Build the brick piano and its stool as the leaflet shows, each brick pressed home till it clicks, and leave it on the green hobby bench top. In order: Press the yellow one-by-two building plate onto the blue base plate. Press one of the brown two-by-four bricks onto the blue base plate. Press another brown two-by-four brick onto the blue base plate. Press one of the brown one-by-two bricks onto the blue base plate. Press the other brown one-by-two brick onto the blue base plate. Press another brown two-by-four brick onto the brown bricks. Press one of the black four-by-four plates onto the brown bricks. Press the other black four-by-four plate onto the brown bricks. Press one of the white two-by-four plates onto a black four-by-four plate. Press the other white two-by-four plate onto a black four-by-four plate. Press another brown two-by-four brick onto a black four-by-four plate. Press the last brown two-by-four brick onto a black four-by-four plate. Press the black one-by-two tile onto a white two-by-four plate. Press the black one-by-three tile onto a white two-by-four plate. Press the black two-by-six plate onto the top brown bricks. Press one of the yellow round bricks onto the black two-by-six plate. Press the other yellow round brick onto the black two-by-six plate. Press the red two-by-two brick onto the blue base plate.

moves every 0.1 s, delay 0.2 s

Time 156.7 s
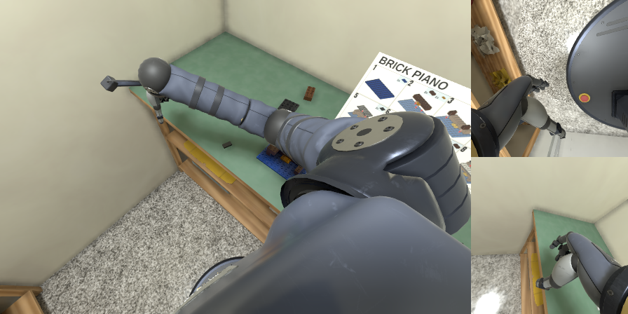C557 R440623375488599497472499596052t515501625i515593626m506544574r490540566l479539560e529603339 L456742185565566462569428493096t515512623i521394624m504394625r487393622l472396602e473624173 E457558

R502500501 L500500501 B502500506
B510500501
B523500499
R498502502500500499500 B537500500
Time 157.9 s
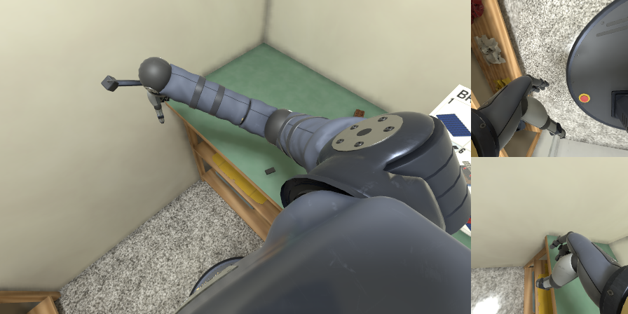C557 R441623375488599497472500596052t515501625i515593626m506544574r490540566l479539560e529602338 L456742185565566462569428493096t515512623i521394624m504394625r487393622l472396602e473624172 E457558

B507500499
B500500493
B499500484
B500500473
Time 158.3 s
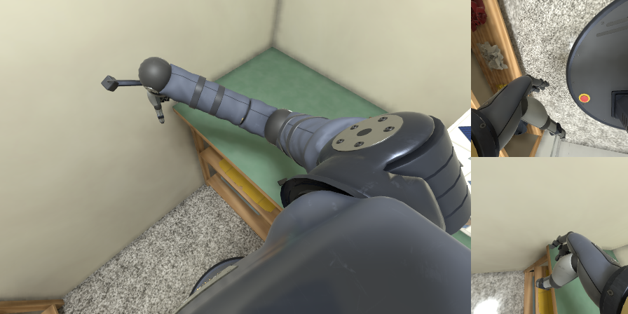C558 R441624375489599497472500596052t515501625i515593626m506544574r490540566l479539560e530602338 L457742185565566462569428493096t515512623i521394624m504394625r487393622l472396602e473624172 E457558

R500502503 B500500464
B500500455
R502499500 B500500448
R502499499 L500500500 B500500440
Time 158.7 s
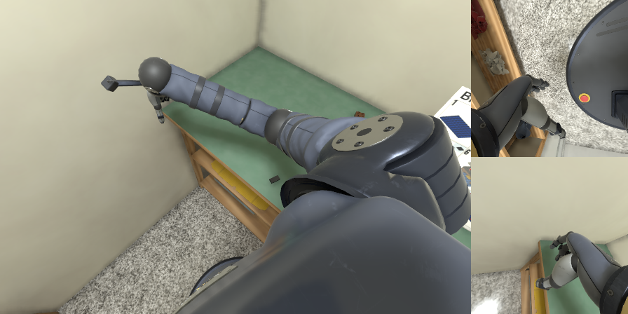C557 R441623375488599497472499596052t515501625i515593626m506544574r490540566l479539560e529602339 L456742185565566462569428493096t515512623i521394624m504394625r487393622l472396602e473624173 E457558

B500500434
B500500429
B500500425
R501499500 B500500421
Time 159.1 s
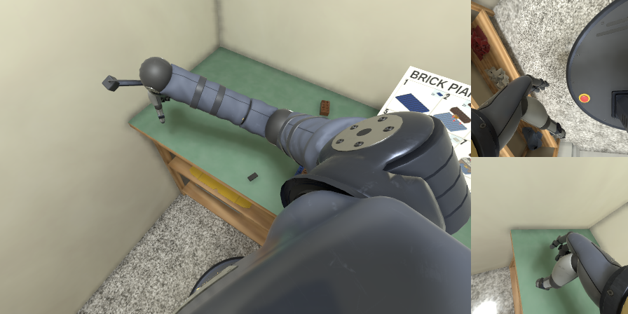C557 R441623375488599497472499596052t515501625i515593626m506544574r490540566l479539560e529603339 L456742185565566462569428493096t515512623i521394624m504394625r487393622l472396602e473624173 E457558

B500500419
R501500500 B500500418
B500500418
B500500419
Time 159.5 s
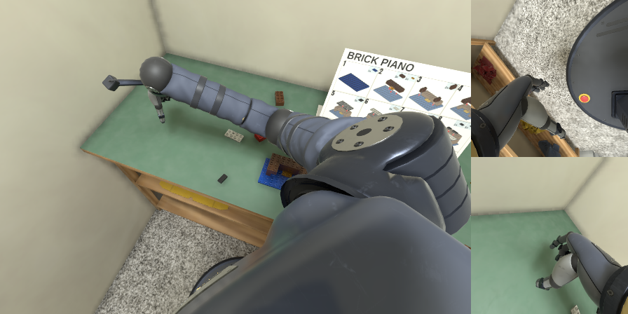C557 R441623375488599497472499596052t515501625i515593626m506544574r490540566l479539560e530602339 L456742185565566462569428493096t515512623i521394624m504394625r487393622l472396602e472624173 E457558

B500500422
B500500426
B500500430
B500500436
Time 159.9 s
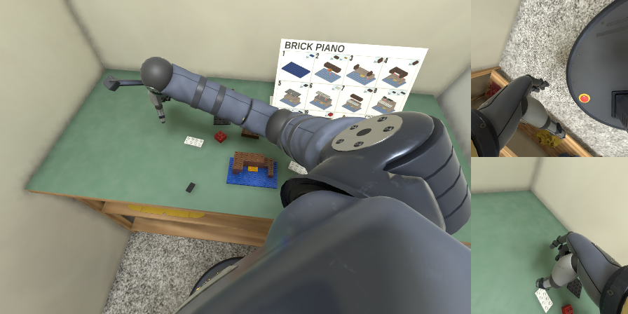C557 R442623375488599497472499596052t515501625i515593626m506544574r490540566l479539560e530603339 L456742185565566462569428493096t515512623i521394624m504394625r487393622l472396602e472624173 E457558

B500500443
R499500499 B500500450
B500500458
B500500467
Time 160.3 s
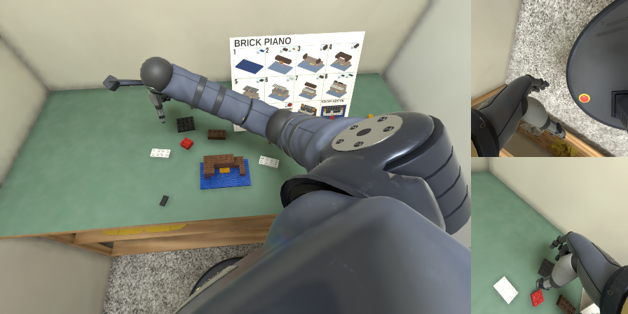C557 R441623375488599497472499596052t515501625i515593626m506544574r490540566l479539560e530603339 L456742185565566462569428493096t515512623i521394624m504394625r487393622l472396602e472624173 E457558

R499499500 B500500477
B500500486
R498500499 L500500499
hold
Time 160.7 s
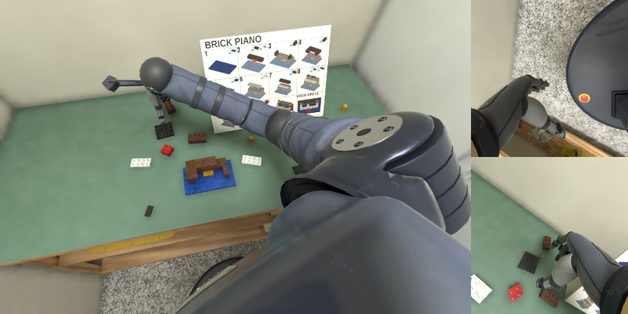C557 R441623375488599497472499596052t515501625i515593626m506544574r490540566l479539560e529603339 L456742185565566462569428493096t515512623i521394624m504394625r487393622l472396602e472624173 E457558

hold
hold
hold
R499502505500499500500
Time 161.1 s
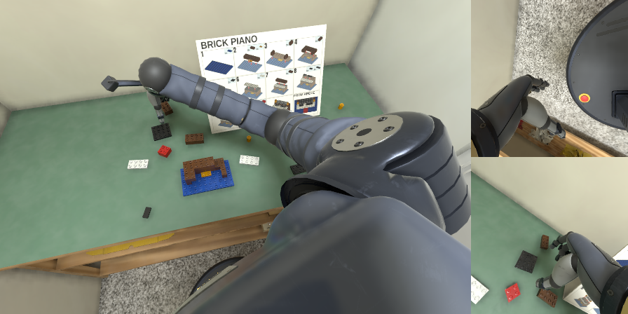C557 R441623375488599497472499596052t515501625i515593626m506544574r490540566l479539560e529603339 L456742185565566462569428493096t515512623i521394624m504394625r487393622l472396602e473624173 E457558

R497504511500497499500
R494508522501495498500
R490512532501493497500
R488516541501491496500
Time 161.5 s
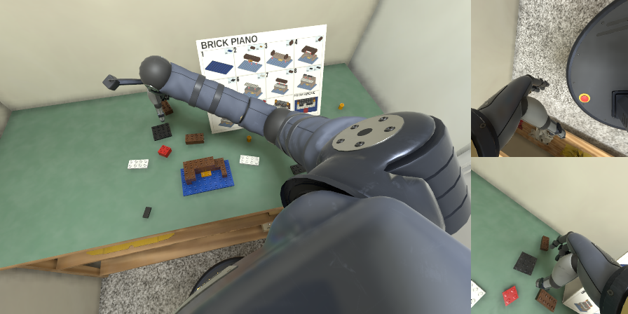C557 R440624379489599497469500595052t515501625i515593626m506544574r490540566l479539560e529602339 L456742185565566462569428493096t515512623i521394624m504394625r487393622l472396602e472624173 E457558

R486518546502490496500
R486520545502490496500
R489520541502490497500
R492521529502492498500
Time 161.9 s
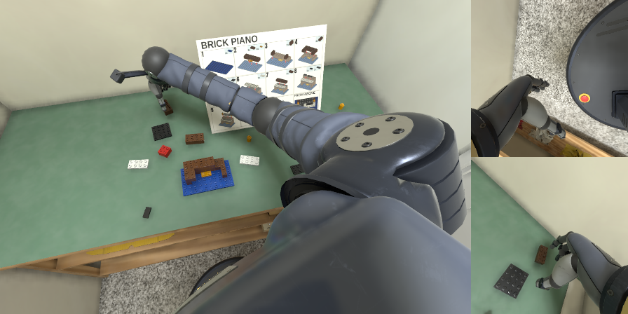C557 R435630394495600497458500591052t515501625i515593626m506544574r490540566l479539560e522597342 L456742185565566462569428493096t515512623i521394624m504394625r487393622l472396602e473624173 E457558

R495522517502494498500
R498518507
R499512502
R499506500
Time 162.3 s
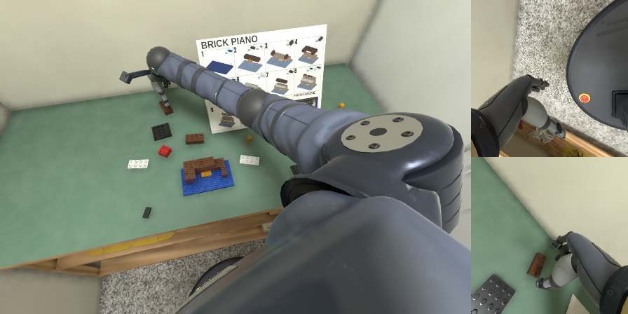C557 R432639407500600499448501585052t515501625i515593625m506544574r490540566l479539560e513591343 L456742185565566462569428493096t515512623i521394624m504394625r487393622l472396602e473624173 E457558

hold
hold
hold
R500505499501499500500
R500511498
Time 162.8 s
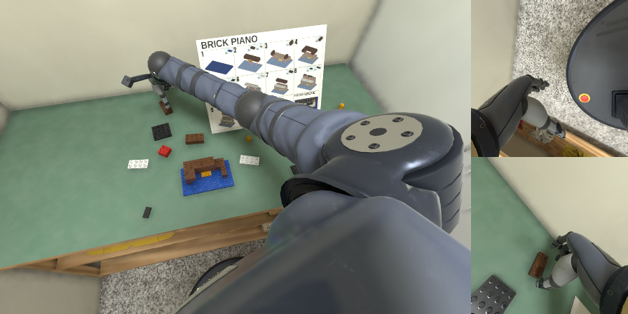C557 R431643407500600499447500585052t515501625i515593625m506544574r490540566l479539560e512592343 L456742185565566462569428493096t515512623i521394624m504394625r487393622l472396602e473624173 E457558

R500517498
R499518499t500503500i500497500
R499513500t500509501i500491501m500500499r500500499l500500499
R500507501t500502500i500498500m500499500r499500500l501500500
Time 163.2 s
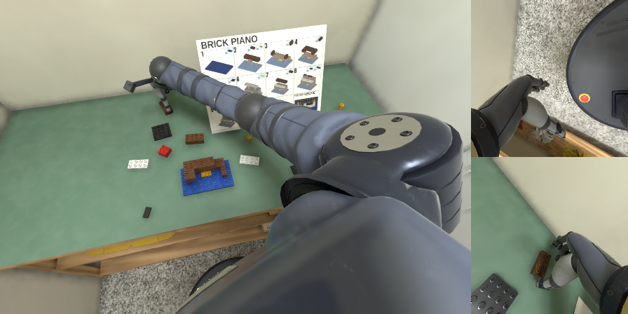C557 R431646407500600500446500584052t515501625i515593625m506544574r490540566l479539560e511593342 L456742185565566462569428493096t515512623i521394624m504394625r487393622l472396602e472624173 E457558

R501503501t500502500i500497500l500500501
Rt500500499m500500501r500500501l500500501
R500501500t500502499i500497499
Rt500503500i500497500
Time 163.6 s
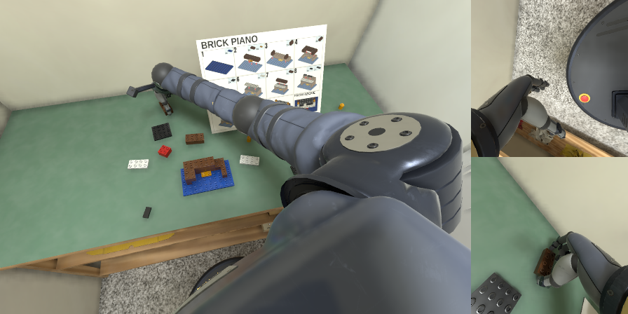C557 R431651407500600500446500584045t515506625i515588626m506543574r490540566l479539559e510594341 L456742185565566462569428493096t515512623i521394624m504394625r487393622l472396602e473624173 E457558

Rt500504500i500496500
Rt500505500i500495500
Rt500506500i500493500m500500499r500500499l500500499
Rt501522498i502478497m500500497r500500497l500500497
Rt503537492i504464491l501500497
R500495499t503542490i504460489m500500497r500500497
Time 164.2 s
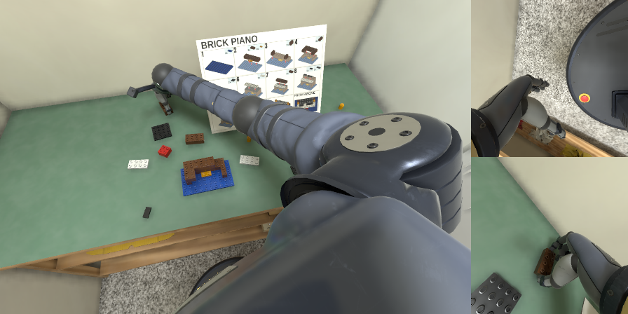C557 R431651407500600500446500584040t515508624i515584625m506544575r490540566l479539560e510594341 L456742185565566462569428493096t515512623i521394624m504394625r487393622l472396602e473624173 E457558

R500489499500501500500t504543488i505459487m500500497r500500497l501501497
R503480497500502500500m500500497r500500497
R506472493500503500500i503458487m500500497r500500497l500500498
R514470483500504500500t508541489i492458486m500500497r500500497l500500498e527504507
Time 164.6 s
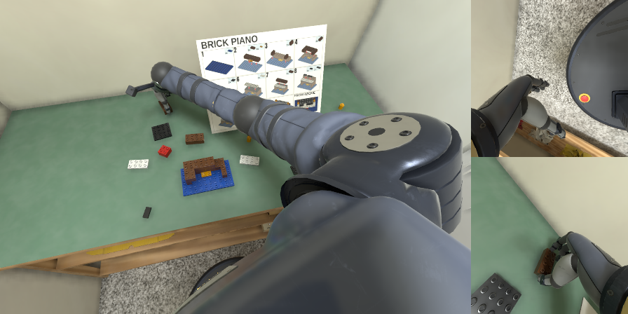C557 R431649407500600500447500585037t515511624i517582626m506544570r490540562l479539556e511594341 L456742185565566462569428493096t515512623i521394624m504394625r487393622l472396602e473624173 E457558

R523472474500504500500t513540489i487458486m500500497l500500498
R530481466499504500500t518540489i481459485m500500497r500501498l500501498
R532489462499505500500t522540488i481458484m500500497r500501498l500501498
R533495460499505499500t521541488i492456485
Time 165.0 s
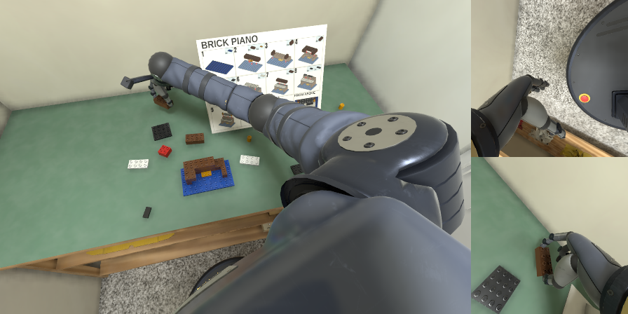C557 R435638402500600501451499587031t505515623i541576625m506544567r490540559l479540554e522596343 L456742185565566462569428493096t515512623i521394624m504394625r487393622l472396602e473624173 E457558

R534498460499505499500t510541488i500457487m500501498r499501499l500501499
R535500459499505499500t499541489i506459489
R535501459499505499500t492540489r500502499
R534500460499505500500t491540489i503458487e534504490
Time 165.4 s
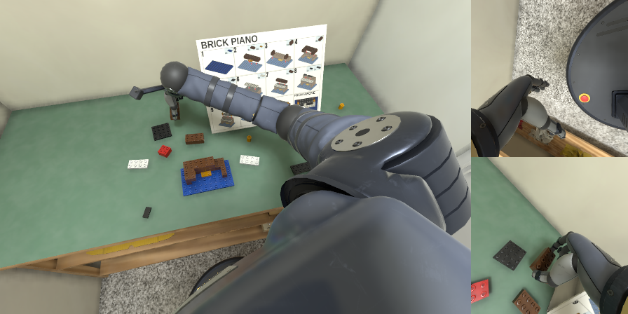C557 R451634384499600501458499591035t531512624i513582625m506544563r490541557l478541551e539602340 L456742185565566462569428493096t515512623i521394624m504394625r487393622l472396602e473624173 E457558

R534500459499505500500i500456486
R534500459499505499500i507457488
R534501459499505499500
R534501460499505499500t496540489
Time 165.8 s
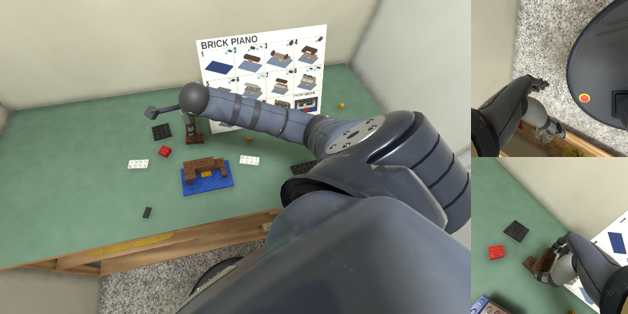C557 R466633367499600501465499594036t524512624i512583625m506545563r490543556l478542551e554604336 L456742185565566462569428493096t515512623i521394624m504394625r487393622l472396602e472624173 E457558

R533503461499504499500
R530507464499504499500e527499487
R526511469499504499500t503540489i499456486e524498488
R519515478499504499500
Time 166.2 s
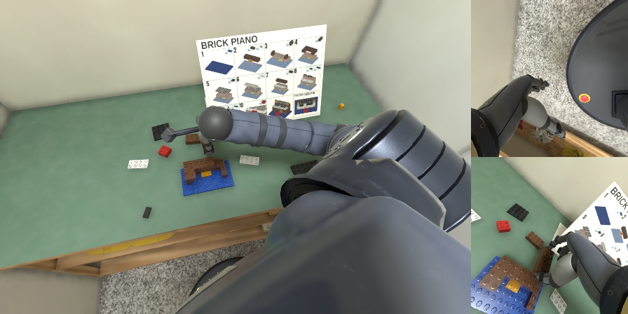C557 R480634350499600501471499596037t518512624i521583626m506545563r490543556l478542551e567605330 L456742185565566462569428493096t515512623i521394624m504394625r487393622l472396602e472624173 E457558

R511518487
R504515494500501500500t506541489
R501510499
R500505500
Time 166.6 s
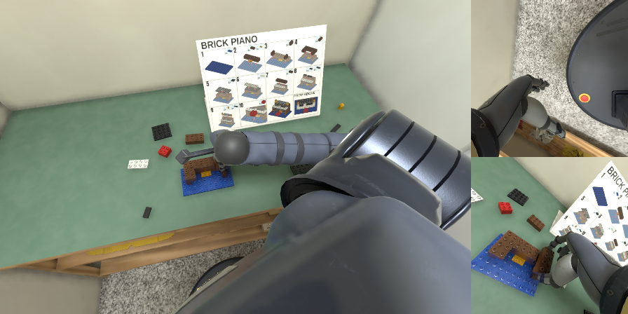C557 R489640340500600500476500597037t516512624i521583626m506545563r490543556l478542551e575605325 L456742185565566462569428493096t515512623i521394624m504394625r487393622l472396602e472624173 E457558

R500503500
hold
hold
hold
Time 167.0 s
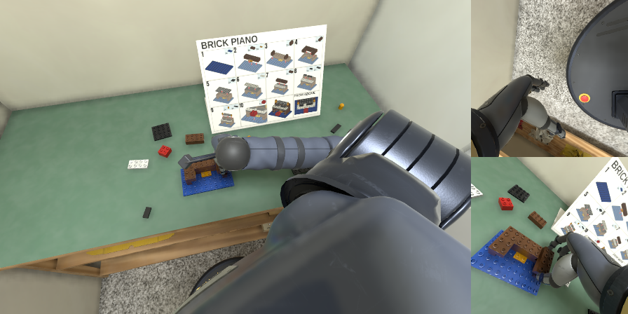C557 R489643339500600500476500597037t519512625i520583626m506545563r490543556l478542551e576606324 L456742185565566462569428493096t515512623i521394624m504394625r487393622l472396602e472624173 E457558

R499500499500501498500
R498501498501501496500
R498502499502501496500
R499502499502501496500
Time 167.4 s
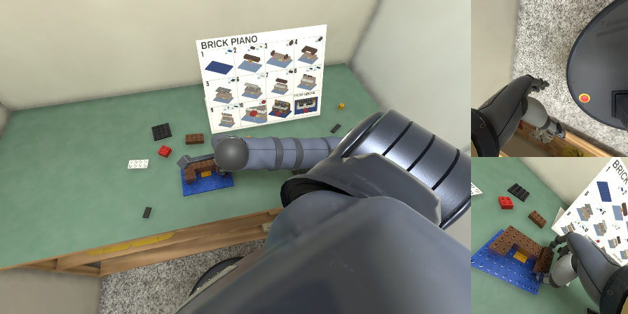C557 R489643339502600500477500597037t519512625i520583626m506545563r490543556l478542551e575606323 L456742185565566462569428493096t515512623i521394624m504394625r487393622l472396602e472624173 E457558

R499502499
R499502500500501499500
R500503500
R500503500
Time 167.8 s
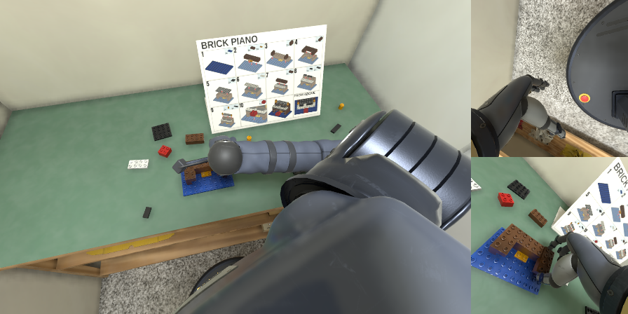C557 R489644339506600502478499598037t519512625i520583626m506545563r490543556l478542551e571608323 L456742185565566462569428493096t515512623i521394624m504394625r487393622l472396602e472624173 E457558

Rt505541488
hold
hold
R500505499
R500510498
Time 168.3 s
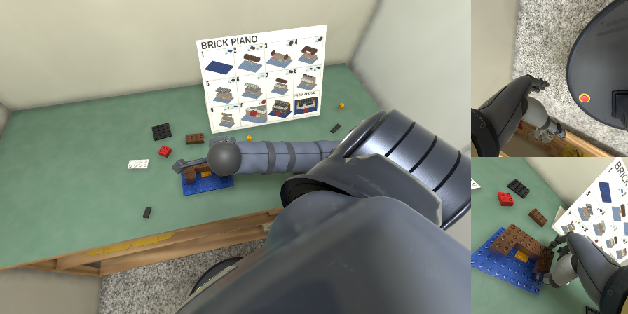C557 R489644339506600502479499598037t519511625i520583626m506545563r490543556l478542551e571609323 L456742185565566462569428493096t515512623i521394624m504394625r487393622l472396602e472624173 E457558

R501513498
R501515498
R501514498t501541488i500457487
hold
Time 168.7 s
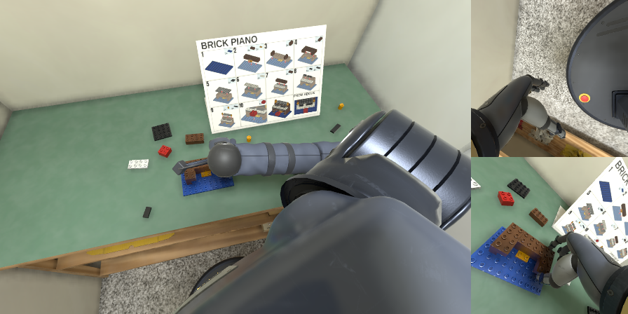C557 R488645339506600503479498598037t518512624i520583625m506545563r490543556l478542551e571609323 L456742185565566463569428493096t515512623i521394624m504394625r487393622l472396602e472624173 E457558

hold
hold
R502505500t502531493i503466493
R500500500t501511499i501488499
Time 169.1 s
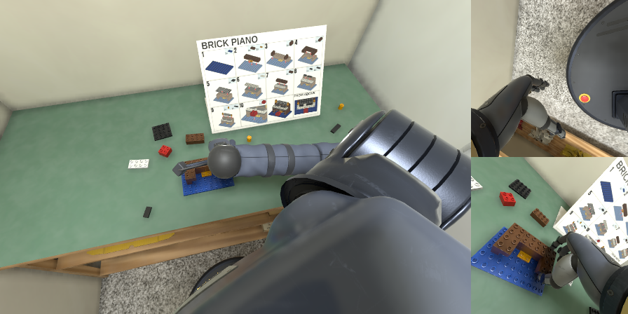C557 R488646339505600503478498598037t515512624i515584625m506545563r490543556l478542551e571609323 L456742186565566463569428493096t515512623i521394624m504394625r487393622l472396602e473624174 E457558

R500500500t500499500i500501500
Rt500499500i500502500
Rt500498500i500503500
Rt500497500i500504500
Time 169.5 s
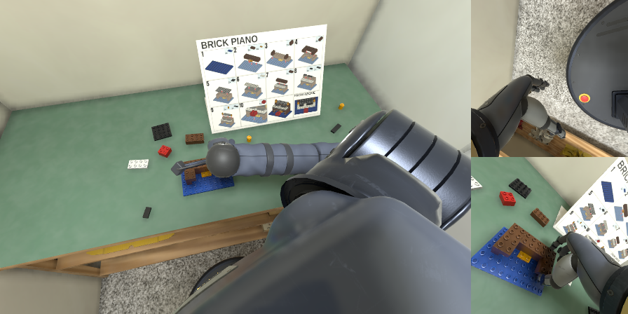C557 R488646338506600502479499598039t515510624i515585625m506545563r490543556l478542551e570610322 L456742185565566462569428493096t515512623i521394624m504394625r487393622l472396602e473624173 E457558

R499500500t500491500i500508500m500499505r500500503l501498502
Rt500493500i500506500m500498507r500499504l501497503
Rt500497500i500500501m500498507r500498507l500498505
R500498500i500497500m500500506r499499504
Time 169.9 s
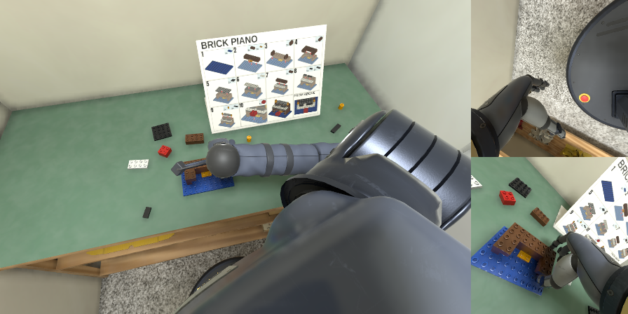C557 R488646338506600502479499598047t515506624i515591625m506544564r490543557l478541552e570610322 L456742185565566462569428493096t515512623i521394624m504394625r487393622l472396602e472624173 E457558

R500495500t500501500i500497500m500501504r499501503l500500502
R500490501t501505500i500497500m500501503r500499504l501500504
R496484503500499500500t501513500i500489500e494497509
R491481506t500505500i500494500r500499502l500500502
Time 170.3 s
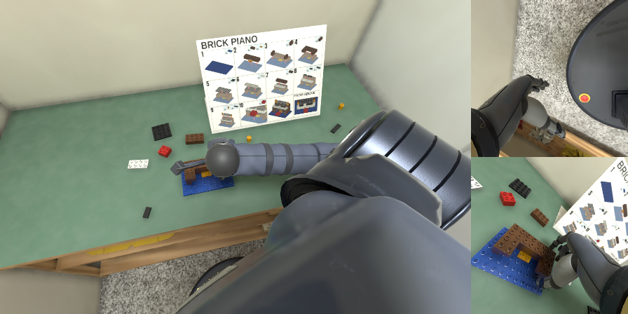C557 R488645338506600502479499598049t515503624i515590625m506543573r490541563l478539556e570610322 L456742185565566462569428493096t515512623i521394624m504394625r487393622l472396602e472624173 E457558

R480484515500498501500t500517499i501482499m500500498r500500498l500501499
R469489522499497501500t500503500i500495500m500500501r500501500l500501500
R462494528499497501500t500502500m500500501r500500501l500500501
R459497530500497502500r500500501
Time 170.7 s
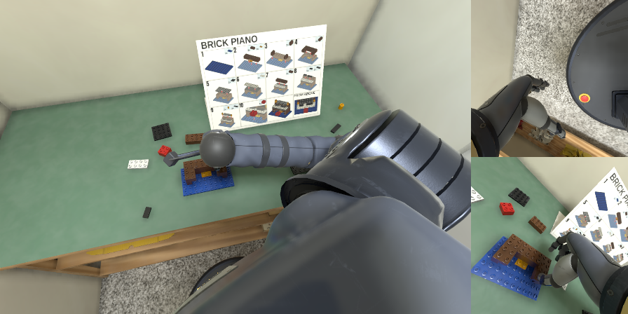C557 R483638342506600502477499597033t515514624i515579625m506544573r490540566l479539559e564609326 L456742185565566462569428493096t515512623i521394624m504394625r487393622l472396602e472624173 E457558

R458499531500497502500e465498513
R458499531500497502500
R457500532500497502500
R456500531500497502500
